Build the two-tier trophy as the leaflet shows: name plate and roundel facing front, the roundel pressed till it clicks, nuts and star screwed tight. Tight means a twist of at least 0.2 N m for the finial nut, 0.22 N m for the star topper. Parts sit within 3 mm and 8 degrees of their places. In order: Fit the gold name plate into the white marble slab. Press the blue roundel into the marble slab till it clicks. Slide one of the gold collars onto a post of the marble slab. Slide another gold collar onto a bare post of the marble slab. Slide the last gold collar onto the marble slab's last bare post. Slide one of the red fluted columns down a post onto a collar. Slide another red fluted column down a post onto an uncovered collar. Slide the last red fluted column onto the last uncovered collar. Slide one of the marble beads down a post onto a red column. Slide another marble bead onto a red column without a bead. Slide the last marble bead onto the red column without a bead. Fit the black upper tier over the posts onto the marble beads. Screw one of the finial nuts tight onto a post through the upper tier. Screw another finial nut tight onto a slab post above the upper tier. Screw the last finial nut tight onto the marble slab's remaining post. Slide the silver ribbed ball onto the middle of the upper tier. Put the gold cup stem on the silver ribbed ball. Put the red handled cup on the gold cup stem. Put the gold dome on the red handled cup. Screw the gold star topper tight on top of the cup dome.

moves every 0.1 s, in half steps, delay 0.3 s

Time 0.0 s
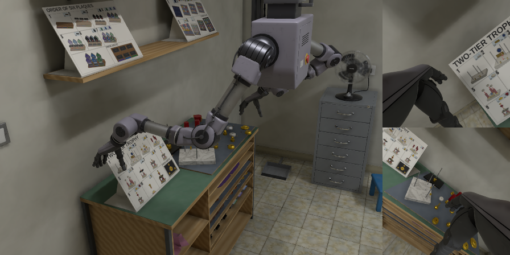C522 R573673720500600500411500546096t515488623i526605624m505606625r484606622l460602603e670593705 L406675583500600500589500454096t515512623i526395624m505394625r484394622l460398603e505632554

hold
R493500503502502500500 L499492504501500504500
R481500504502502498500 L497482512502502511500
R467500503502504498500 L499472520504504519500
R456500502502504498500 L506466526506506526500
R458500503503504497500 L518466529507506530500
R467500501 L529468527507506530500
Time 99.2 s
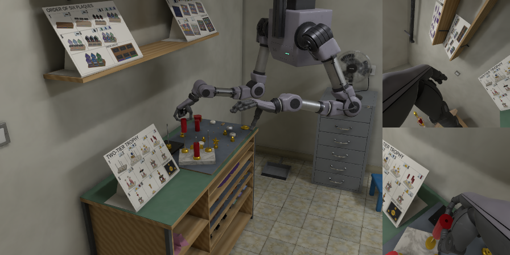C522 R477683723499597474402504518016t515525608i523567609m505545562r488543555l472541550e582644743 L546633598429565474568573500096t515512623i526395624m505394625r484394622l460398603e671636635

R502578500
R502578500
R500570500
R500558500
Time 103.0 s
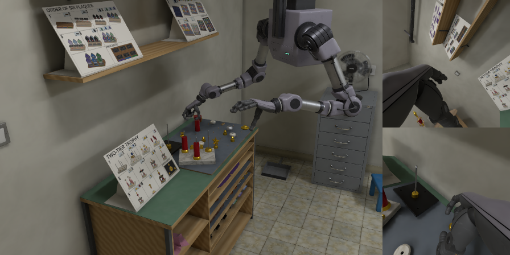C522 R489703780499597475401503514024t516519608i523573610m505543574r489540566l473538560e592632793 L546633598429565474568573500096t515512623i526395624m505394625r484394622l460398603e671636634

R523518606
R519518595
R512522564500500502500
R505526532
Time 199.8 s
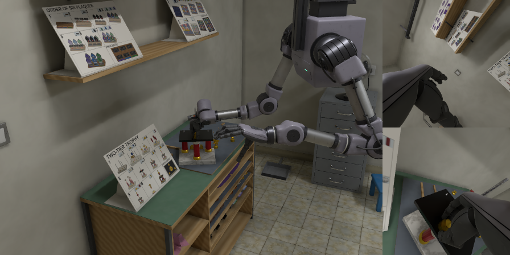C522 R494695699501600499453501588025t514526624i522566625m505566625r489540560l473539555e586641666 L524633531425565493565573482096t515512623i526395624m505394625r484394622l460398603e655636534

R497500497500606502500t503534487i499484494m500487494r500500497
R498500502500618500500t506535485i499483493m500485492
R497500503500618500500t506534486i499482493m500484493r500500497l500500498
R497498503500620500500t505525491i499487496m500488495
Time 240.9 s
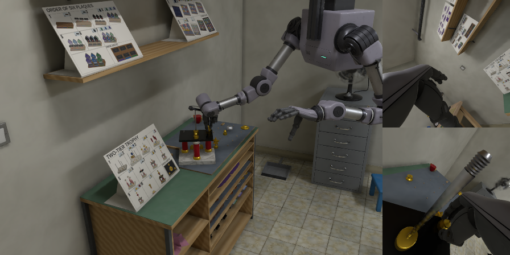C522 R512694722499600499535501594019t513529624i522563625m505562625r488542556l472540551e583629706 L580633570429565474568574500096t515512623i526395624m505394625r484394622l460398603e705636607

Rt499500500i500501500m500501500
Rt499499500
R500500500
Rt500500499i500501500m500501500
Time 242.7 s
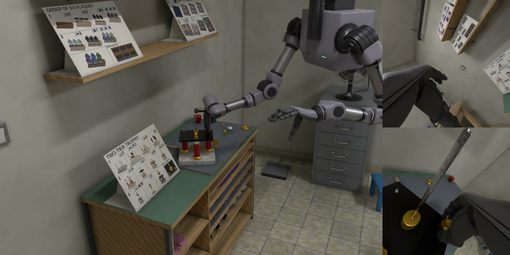C522 R511695722500600499486501599027t515526625i522568626m505567625r489540565l473538559e595636708 L580633570429566474568573500096t515512623i526395624m505394625r484394622l460398603e705636607

R502500498500382502500
R504500501498382502500
R504500501498382502500
R502500500498380502500i500499500
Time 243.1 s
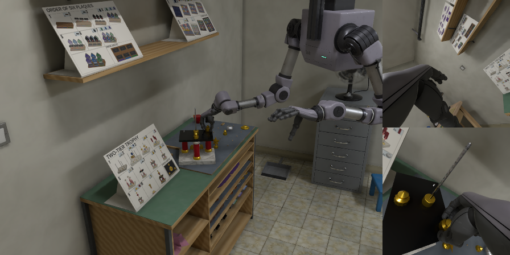C522 R512695722501600500412501547027t515526625i522568625m505567625r489540566l473538559e615644723 L580633570429565474568573500096t515512623i526395624m505394625r484394622l460398603e705636606

R502500498498382500500t500502500i500498500m500498500l500500501
R502500500496382499500t500506500i499495500m500495500
R502500500496394499500t500501500i500495500m500495500
R502500500496472499500t500505498i500498499m500499499
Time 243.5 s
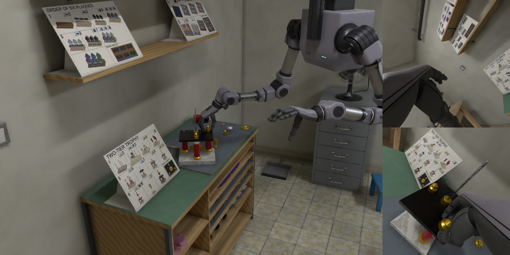C522 R512695722501600501403501476027t515526625i522568625m505567625r489540566l473538559e615642738 L580633570429565474568573500096t515512623i526395624m505394625r484394622l460398603e705636606

R500500498498560500500t501516495i500494497m500495497r500500498l500500498
R505502497498606500500t502523493i499492497m500493496r500500497
R498500498500616502500t504527490i499487496m500489495l500500497
R497498495500616502500t505532486i499483494m500485493r500500497
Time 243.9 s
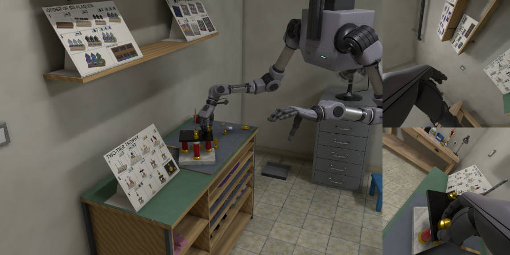C522 R512695722500600501433501426023t515526625i522564626m505563625r489540566l473538560e606637747 L579633570429565474568574500096t515512623i526395624m505394625r484394622l460398603e705636607

R497498495502618500500t505531487m500486494r500500497l500500498
R497498497502618500500t506531487i499483494l500500498
R494498499502620500500t506530488r500501497l500500498
R494498499502616500500t506528489i499485495m500487495l500500498
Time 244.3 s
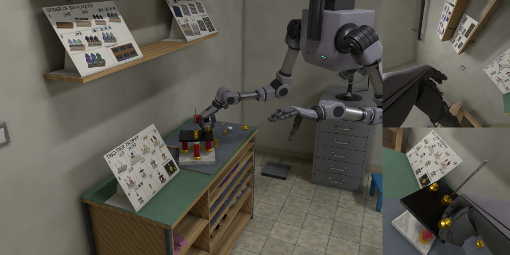C522 R512695722501600499400501495019t514530624i522565625m505563624r489540562l473538557e616643734 L580633570429565474568573500096t515512623i526395624m505394625r484394622l460398603e705636607

R494498499502618500500t505527490i499486496m500489496r500501497l500501498
R496498501502618500500t505525491i499487496m500490496l500501498
R496498501502618500500t504519494i499491497m500493497
R496498501502620498500t501506498i500497499m500497499r500500501l500499500
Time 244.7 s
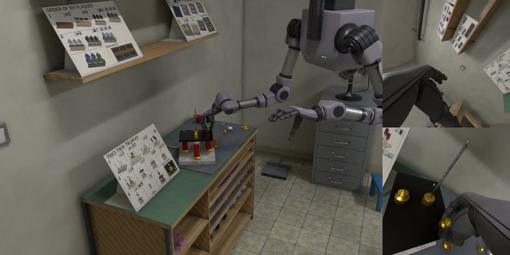C522 R512695722501600498429502570019t514530624i522564625m505562624r488541559l473538554e611643717 L580633570429565473568573500096t515512623i526395624m505394625r484394622l460398603e705636607

R496498501502604498500t500500499i500501500m500501500l500499501
R496498501502528498500t501500500
R498498502500442500500t501500500i500501500l500500501
R502502498500394500500t501500500i500501500m500499499
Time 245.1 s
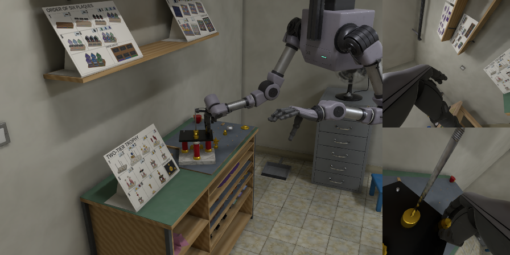C522 R512695722499600499504501600020t514529624i522564625m505563624r488542557l473538553e592634707 L580633570429565473568573500096t515512623i526395624m505394625r484394622l460398603e705636607

R502502498500384500500t500499500i500502500m500500499
R500500498500384500500i500501500
R500498500500382500500i500499500
R502498500500382502500
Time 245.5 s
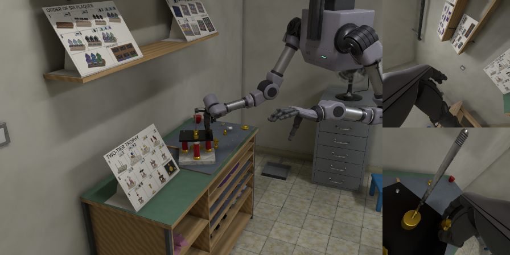C522 R512695722500600499485501599023t514527624i522566625m505565625r488542558l473538554e596637708 L580633570429565474568573500096t515512623i526395624m505394625r484394622l460398603e705636607

R502500500500382502500
R502500500498380502500
R500498500498384502500
R500498500498384500500
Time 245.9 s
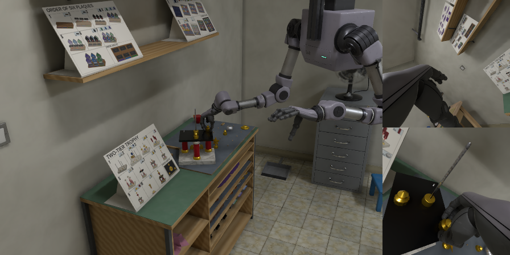C522 R512695722501600500417501556025t514526624i522566625m505566624r488542558l473538554e613643719 L580633570429565474568573500096t515512623i526395624m505394625r484394622l460398603e705636606

R502498500498382500500t501501500m500501501r500499508l500500506
R502500500496384499500t501505500i500497500m500497501
R500498500496398499500
R500498500496472499500t500499500i500501500m500496500r500500502l500500501
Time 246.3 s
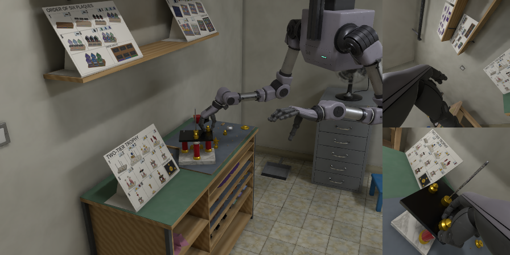C522 R512695722501600501406501466025t514526624i522565625m505566624r488541558l473538554e613640742 L580633570429565474568573500096t515512623i526395624m505394625r484394622l460398603e705636607

R500500500498558500500t500513497i500495499m500496498r500500499l500500499
R503502497498606500500t502525491i499489496m500491495r500500497l500500497
R498500498498618500500t504531488i499485495m500487494
R497500497500618502500r500500497l500500497
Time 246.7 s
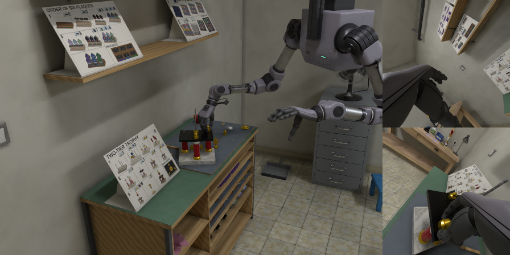C522 R512694722500600501433501426023t516527625i522565625m505563625r489540566l473538560e606637747 L580633570429565474568574500096t515512623i526395624m505394625r484394622l460398603e705636607

R497500497502620502500i499484495m500486494r500500497
R497500497502620500500i499485495l500500498
R496500499500618500500t505527489r500500497l500500498
R496500499502620500500t505526491i499486496m500488495l500500498
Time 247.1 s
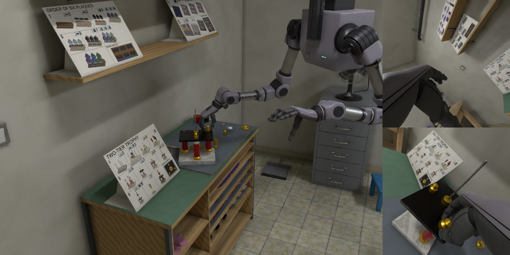C522 R512695722501600499400501494019t514530624i522564625m505563624r489541563l473538557e616643734 L580633570429565474568573500096t515512623i526395624m505394625r484394622l460398603e705636607

R496500501502620500500t505524491i499487496r500501497l500501498
R496500501502620498500t504524492i499488496m500490496r500501497l500501498
R496500501500620498500t503518494i499491497m500492497r500500499
R498498502500618498500t501506498i500497499m500497499r500499501l500499500
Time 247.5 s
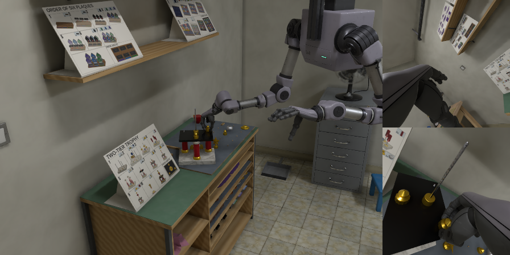C522 R512695722500600498429501570019t514530624i522564625m505563624r489541559l473538554e611643717 L580633570429565473568573500096t515512623i526395624m505394625r484394622l460398603e705636607

R498498502502602498500t501500500i500501500m500501500r500499502l500499501
R498498502502524498500t501500500i500501500
R498498500500442498500t501500500i500501500m500501500l500500501
R504502499500394498500t501500500i500502500
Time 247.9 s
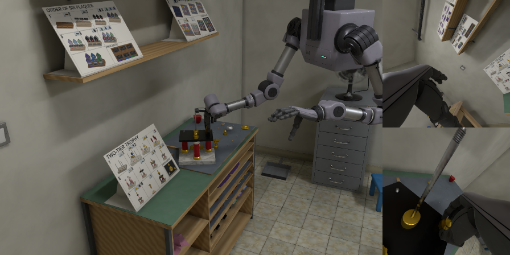C522 R512695722499600499514501599021t513528624i522564625m505564625r488541558l473538553e587631706 L580633570429565473568574500096t515512623i526395624m505394625r484394622l460398603e705636607

R502502498500384500500t500499500m500501500
R500500498500380500500t500499500i500502500
R502500500500380500500i500501500m500501499
R502500500500380502500
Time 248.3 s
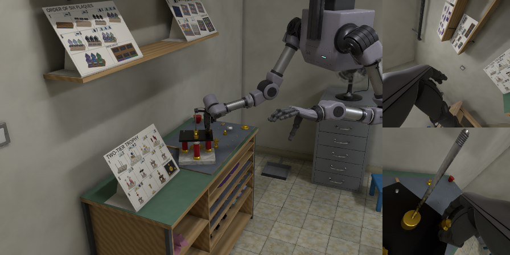C522 R511695722500600499476501597024t514527624i522566625m505566625r489540559l473538554e601639710 L580633570429565474568573500096t515512623i526395624m505394625r484394622l460398603e705636607

R500500500498384502500t500499500m500499500r500500501l500500501
R500498500498382502500m500500501r500500503l500500502
R500498500498382500500l500500502
R502500500498384500500t501500500r500500504l500500503
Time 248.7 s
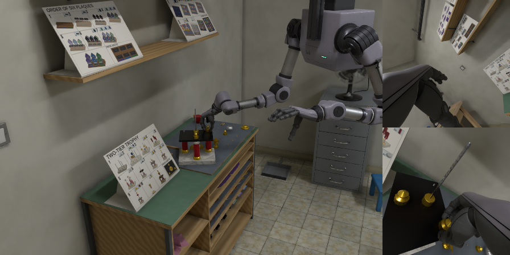C522 R512695722501600500417501556026t514526624i522567625m505567624r489540559l473538554e613643719 L580633570429565474568573500096t515512623i526395624m505394625r484394622l460398603e705636606

R500500500498380500500t501502500m500499500r500500505l500500504
R502498502496380499500t501505500i500497500m500495500
R500498500496390499500
R500498500496428499500t500501500i500497500m500499500
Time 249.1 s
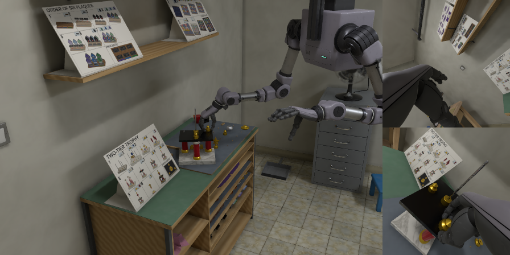C522 R512695722501600501403501477027t514525624i522567625m505567625r489540562l473538556e615642737 L580633570429565474568573500096t515512623i526395624m505394625r484394622l460398603e705636606

R500498498496470499500t500506499m500497499
Rt501522493i499492498m500491496r500500497l500500498
Rt503533487i499486495m500485493
Rt503532487m500484493r500500497l500500497
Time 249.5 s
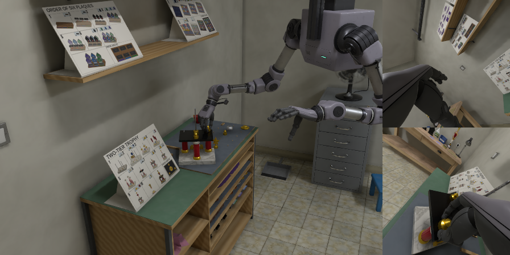C522 R512695722500600501442501418023t515527625i522565625m505564626r489540566l473538559e604636748 L580633570429565474568574500096t515512623i526395624m505394625r484394622l460398603e705636607

Rt503530488i499486495r500500497
R498498500500524500500t503528489i499488496m500485494l500500498
R498500500500568500500t503527490m500486494r500500497l500500498
R498500498500602500500t502525491i499490497m500487495r500500497l500500498
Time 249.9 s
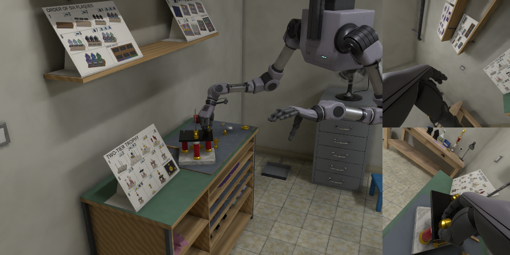C522 R513695722500600500444500417019t515530624i522563625m505564625r489540563l473538557e603635748 L580633570429565474568573500096t515512623i526395624m505394625r484394622l460398603e705636607

R496500499500616500500t502523492i499491497m500488495l500500498
R496500499500620500500t502521493r500501497l500501498
R496500499502616500500i499492498m500489496l500501498
R496500499504618501500t502520494l500501498
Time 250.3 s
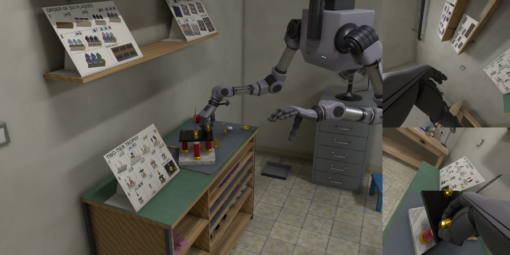C522 R512695722501600500416501445019t515530624i522563625m505564625r489540560l473538555e611639745 L580633570429565474568573500096t515512623i526395624m505394625r484394622l460398603e705636607

R498500502504620501500t502519494i499493498m500490496r500501499
R498500502502618500500l500501499
R498500502502616500500t502518494r500501499
R498500502502620498500i500494498l500501499
